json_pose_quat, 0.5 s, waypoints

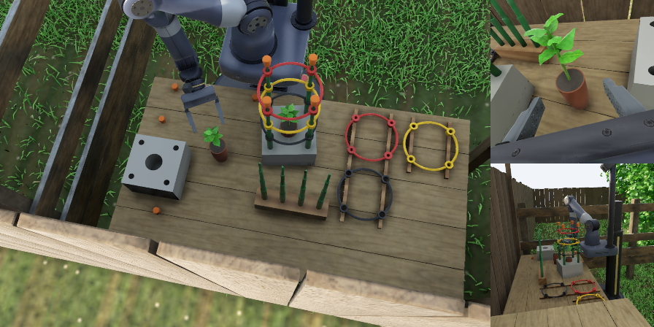R 356 -100 793, 74 42 -53, 49 -87 0, 86. Base. Camera 898 245 2087, -31 -14 -94, -20 98 -8
{"arm": {"position": [0.356, -0.100, 0.793], "rotation": [0.123, -0.846, -0.224, -0.469], "gripper": 0.086}, "base": [0.000, 0.000, 0.000]}

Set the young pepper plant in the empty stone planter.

{"arm": {"position": [0.410, -0.063, 0.739], "rotation": [0.120, -0.853, -0.227, -0.455]}}
